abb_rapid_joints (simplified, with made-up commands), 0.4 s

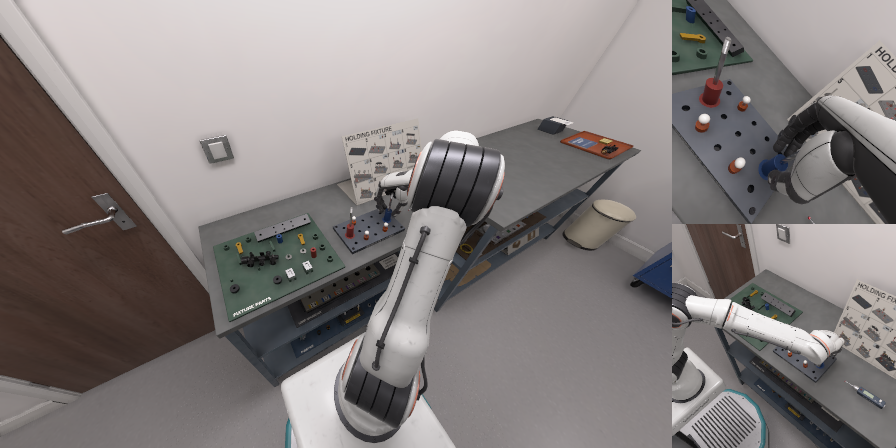R joints 54 23 94 24 68 -115, 508 -389 71, 0 -1 -100, 94 34 0, 29, tips 21 41 176, 34 92 178, 9 92 177, -14 57 94, -30 55 84. Torso joints 438. Base. Head -28 45. Camera 13 116 658, 63 -34 -70, -47 -88 0
MoveAbsJ [53.8,23.1,94.3,23.6,68.3,-114.6], v10, fine, tool0;
g_MoveTo 29.5;
Set_thumb [21.2,41.2,176.4];
Set_index [33.8,91.9,178.1];
Set_middle [9.1,92.0,177.5];
Set_ring [-14.0,56.6,93.9];
Set_little [-30.1,55.1,84.5];
Set_torso [437.8];
Set_base [0.0,0.0,0.0];
Set_head [-28.3,44.6];

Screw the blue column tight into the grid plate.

MoveAbsJ [52.6,37.9,71.9,1.9,104.0,-150.4], v300, fine, tool0;
g_MoveTo 19.9;
Set_thumb [21.2,44.7,176.4];
Set_index [33.8,84.6,178.2];
Set_middle [9.1,86.6,177.5];
Set_ring [-14.0,56.7,94.1];
Set_little [-29.8,55.0,84.3];
Set_head [-28.2,44.6];
